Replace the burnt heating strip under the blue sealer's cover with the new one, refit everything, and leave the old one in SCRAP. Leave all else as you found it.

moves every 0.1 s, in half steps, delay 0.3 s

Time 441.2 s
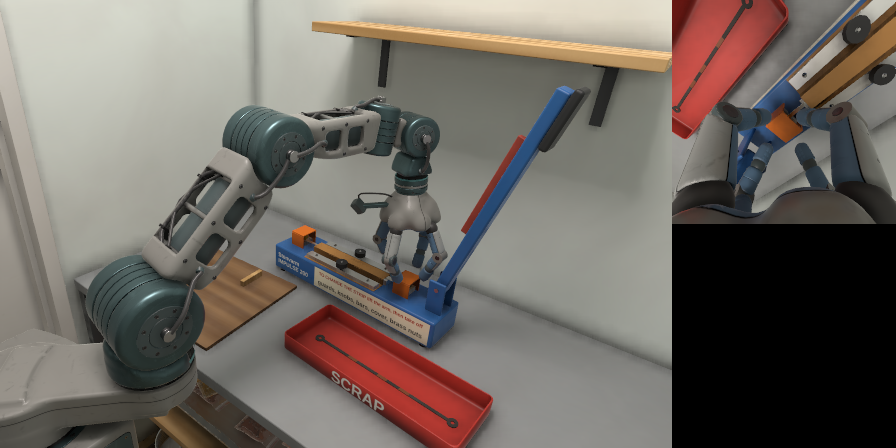C526 R546616446509600496563498577052t500464657i536500657m500536658r465500657e484547405

hold
Rt500512500i489500500m500487500r511500500
Rt500510500i489500500r510500500
Rt500510495i484500493m500485493r516500493
Rt500504500i497500500m500496500r503500500
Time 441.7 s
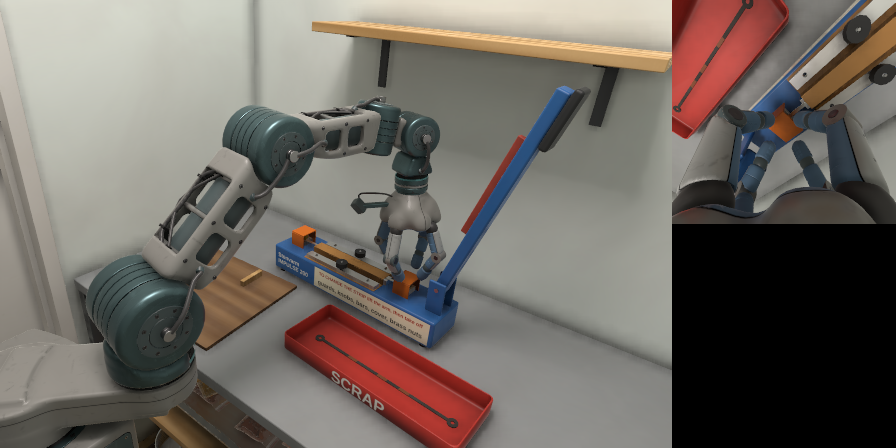C526 R546617446509600496563498577032t500474657i527500657m500525657r474500657e484547405

Rt500509496i487500493m500485493r513500493
Rt500521487i470500479m500469478r530500479
Rt500502499i497500499m500497498r503500499
Rt500503499i493500497m500492496r507500497
Rt500492504i509500504m500507504r491500504
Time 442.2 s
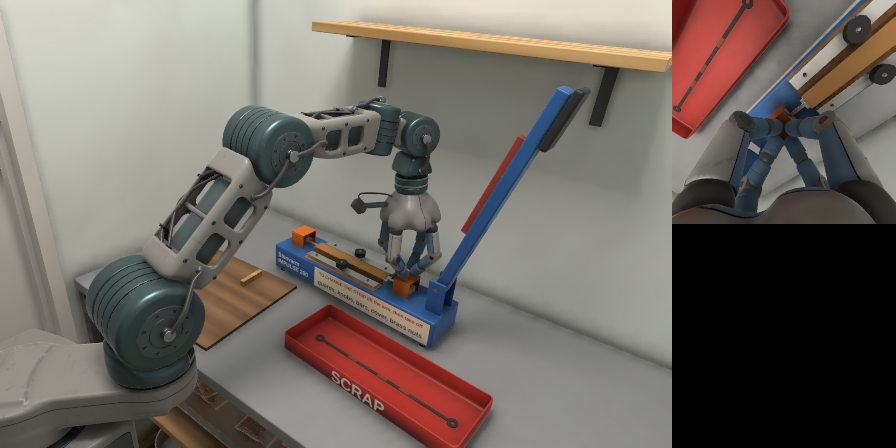C526 R546617446509600496563498577003t500488654i512500653m500510653r489500653e484547405

Rt500495502i505500502m500504502r495500502
R501502502501500502500t500494503i508500504m500507503r492500504
R503504501504500507500t500506497i492500496m500491495r509500496
R504506500506500510500t500516491i476500486m500476485r524500486
R505506497505500513500t500522486i467500477m500467477r533500477
R502510496504500511500t500514492i477500484m500477484r523500484
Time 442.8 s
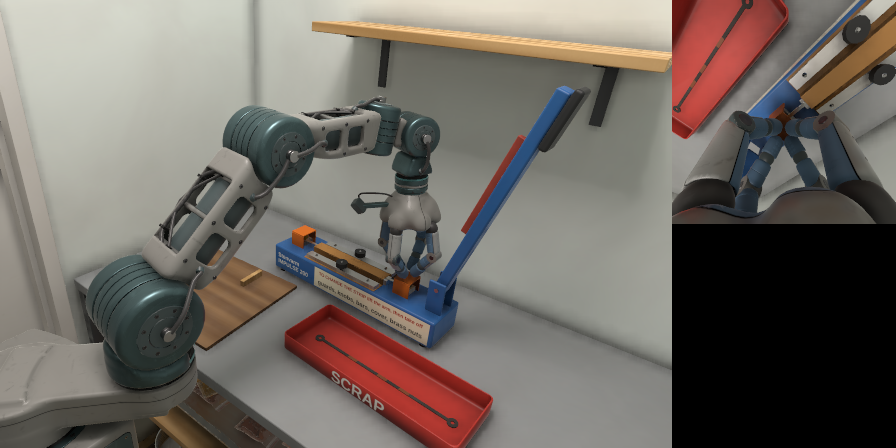C526 R546617446508600496563498577014t500483656i517500656m500515656r483500656e485548405

R501516497t500507496i486500491m500485490r514500490
R501520497t500501499i495500496m500494496r506500496
R500524500t500501500i496500497m500495497r504500497e505508493
R500528500t500506497i487500492m500487492r513500492e506510494
Rt500513492i477500484m500477484r523500484
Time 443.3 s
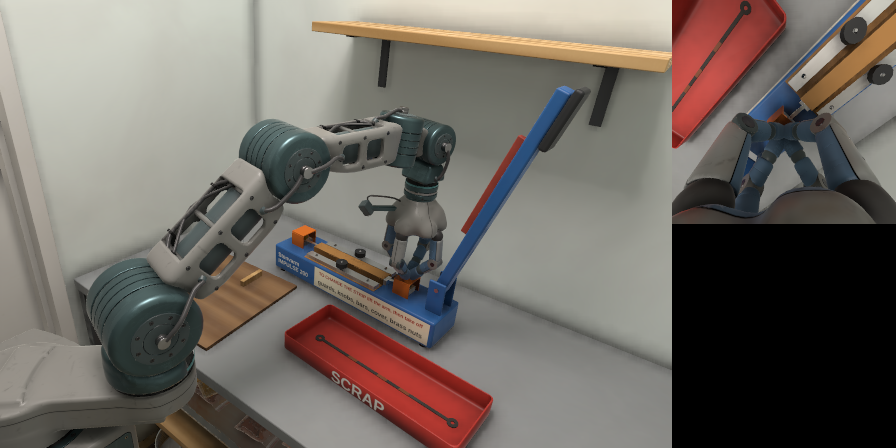C526 R547619446500600500563500577000t500490653i510500653m500509653r490500653e490551401

R501526502t500516490i473500480m500473480r527500480
Rt500517489i472500479m500471478r529500479
Ri471500479m500471478r529500479
R501526502i472500479
R501528502t500516490m500471479
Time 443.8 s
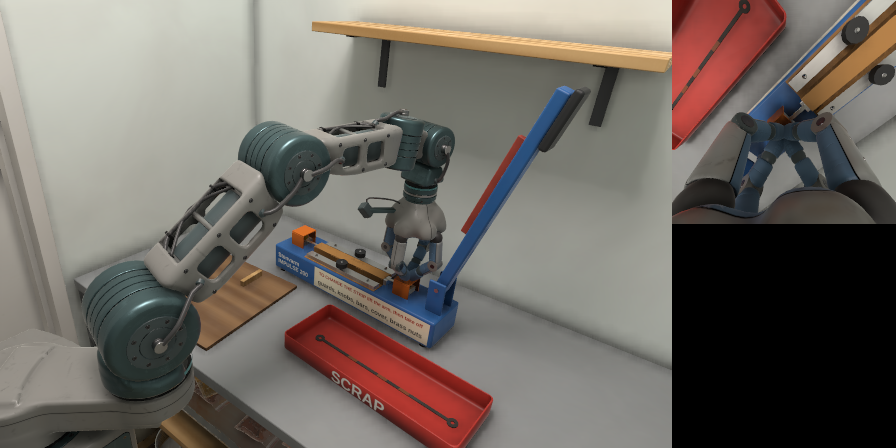C526 R547620445501600500564499577000t500491652i509500652m500509652r491500652e490552401

R501532502i473500480m500472479r527500480
R501534502
R501536502t500515491i474500481m500473480r527500481
hold
Rr526500481
Rm500473481
Ri474500482
R501526502t500510494i479500486m500479485r521500486
R501506502t500490502i503500499m500503499r498500499
R498474497501504497500t500467505i531500505m500532505r469500505
R494434485505512488500t500464505i541500505m500542505r459500505
R489406472509522479500t500470503m500535504r465500504
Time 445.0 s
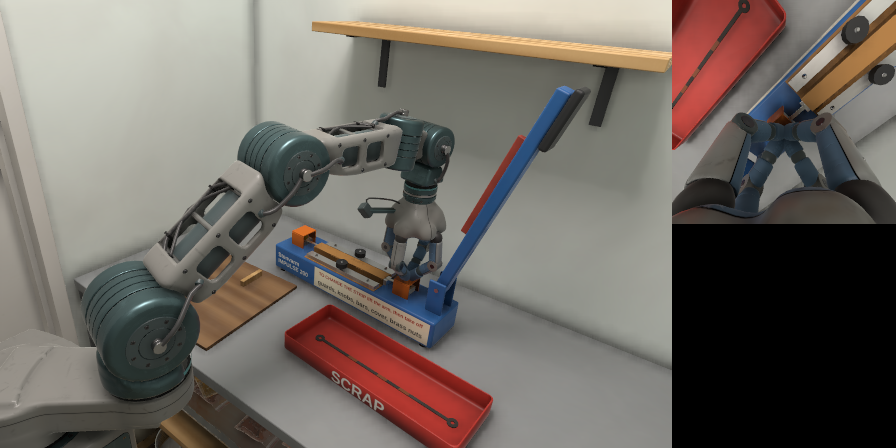C526 R547620445500600500563499577000t500490652i510500652m500509652r490500652e490552401

R486408464512528472500
R487418461514530469500
R487422457518532467500
R487422457520532470500
R486424460521530472500
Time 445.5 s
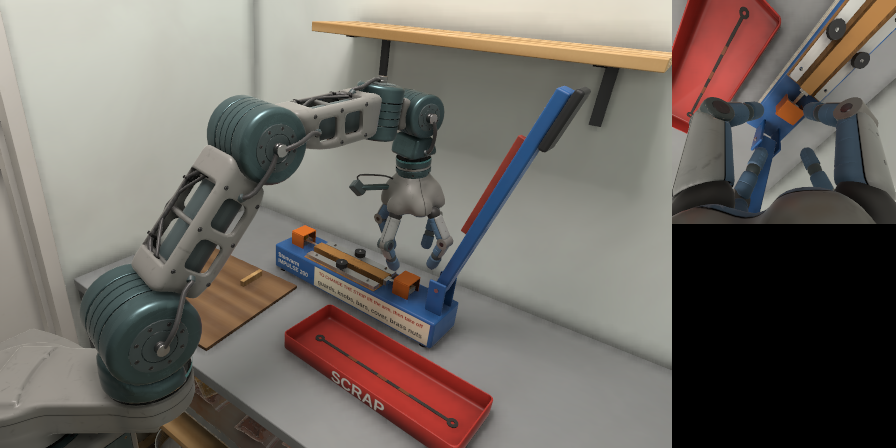C526 R545601440518598506574483565081t500449657i550500657m500550657r450500657e475537389

R486426460523530471500
R486426460525528472500
R486426460528526473500e450488427
R488426459528526473500
R493428460531526473500
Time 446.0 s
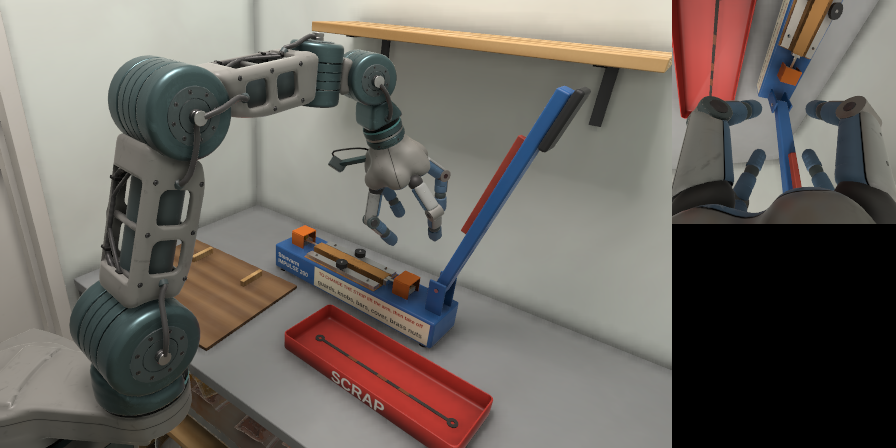C526 R542580429548586516579450535083t500448657i551500657m500551657r449500657e457528369

R502432467532524475500
R514438472535524476500
R528444477538524478500
R540448482541522479500
R548452484543520478500
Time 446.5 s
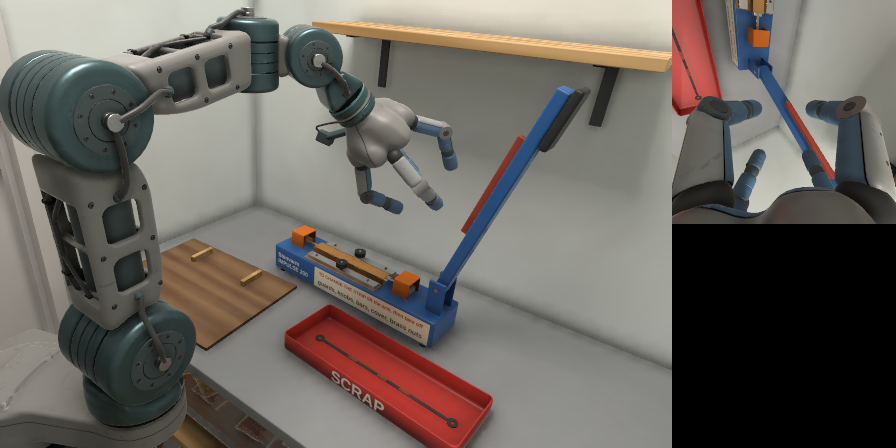C526 R542560419572565524568426499083t500448657i551500657m500551657r449500657e446527353

R553452484544518477500
R554452486546516476500
R555454487547512478500
R557454486548510480500
R556454485548508480500
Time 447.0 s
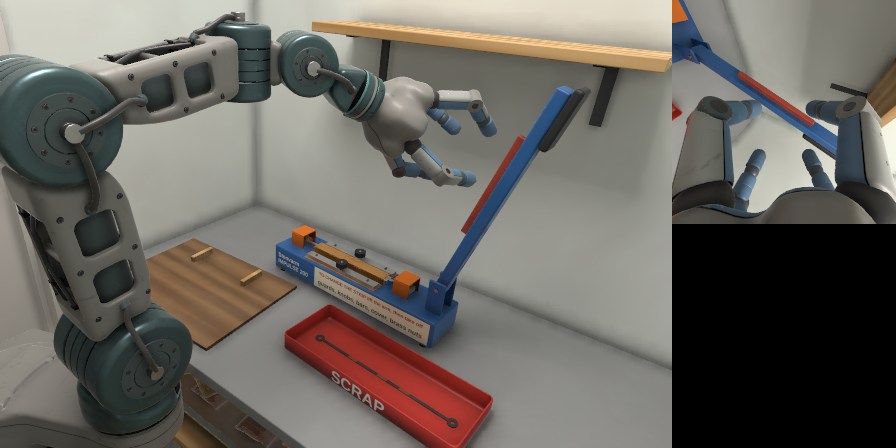C526 R554545414588538529548424456083t500448657i551500657m500551657r449500657e444528349

R554456486545506479500
R547462489540504482500
R536472491532502487500
R522482494518500492500
hold
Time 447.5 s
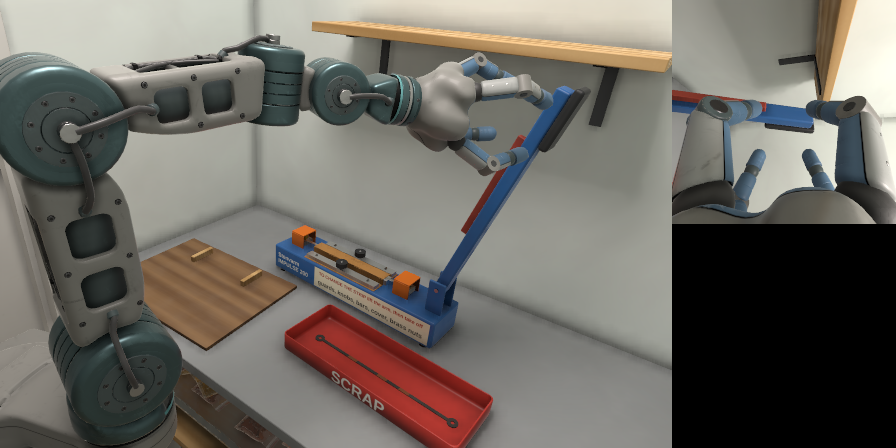C526 R569532410595508531530443423083t500448657i551500657m500551657r449500657e448527351

R502500499501500497500
hold
R499502503500500500500
R498500501
hold
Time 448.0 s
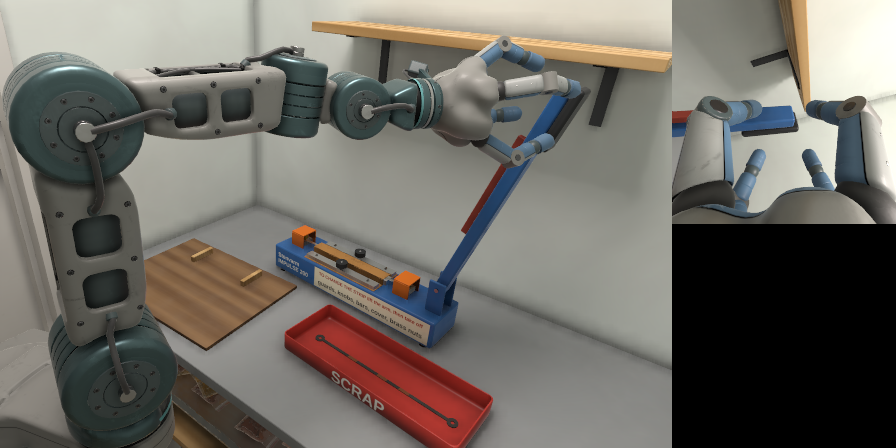C526 R573528409595499531527451417083t500448657i551500657m500551657r449500657e449527352

R511500503
R528500509
R546500516
R557500519
R541496527497498495500
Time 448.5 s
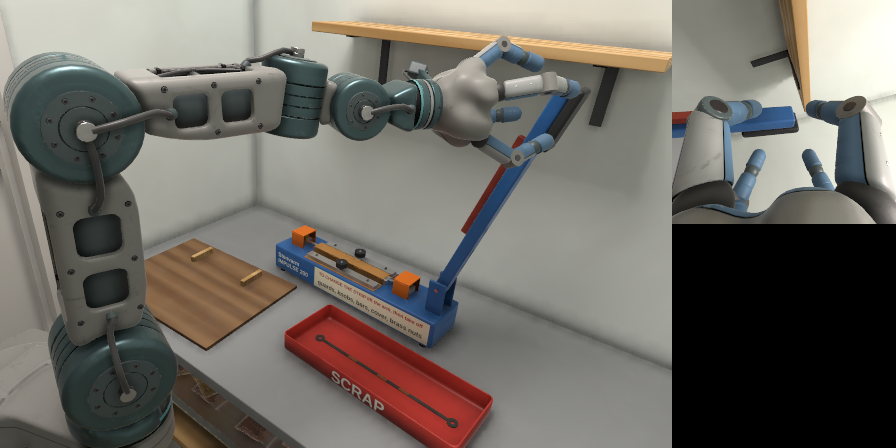C526 R574528410595499531527451417083t500448657i551500657m500551657r449500657e452527354

R506488543491496489500
R466480554487496482500e496500509
R434478563484494477500e479498500
R418484567482492476500r501500500e473496497
R415488569479492475500
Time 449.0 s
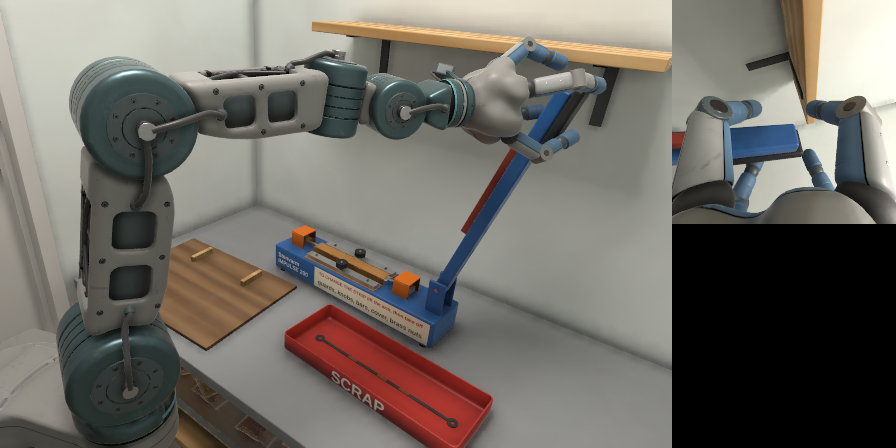C526 R582527417594496533526446420083t500448657i551500657m500551657r448500657e458528360

R414494567479490475500
R416502566478490478500r501500500
R416508566477490481500
R416514566474488483500
R416520564473488485500
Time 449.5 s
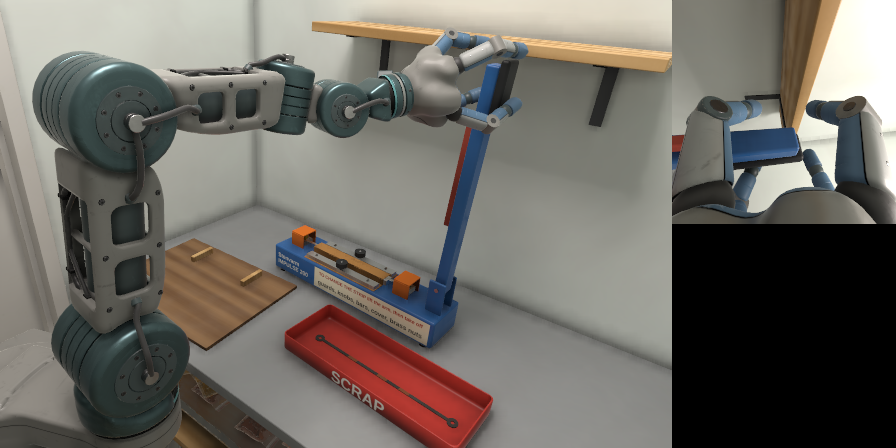C526 R560523436589482543517428433083t500448657i551500657m500551657r448500657e452527359

R418528563472488486500
R421534563472488486500
R422538561472488486500
R423544560469488486500
R427550558469488486500
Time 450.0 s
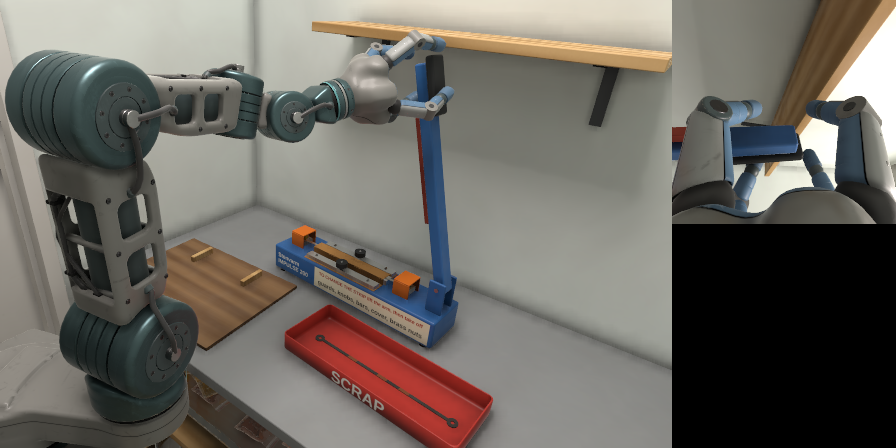C526 R537529453580481556511411455083t500448657i551500657m500551657r448500657e449527359

R431556557469488486500
R434562554469488486500t500501500
R439566551469486486500
R443570549467486487500
R445574545467488487500
